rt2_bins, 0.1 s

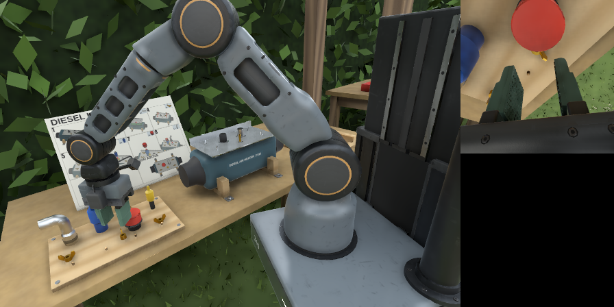R 495 -161 67, 0 0 -100, -93 36 0, 37. Base. Camera 308 394 429, -17 -90 -40, -97 22 -8

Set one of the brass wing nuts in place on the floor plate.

0 128 128 120 128 128 128 155 128 128 128
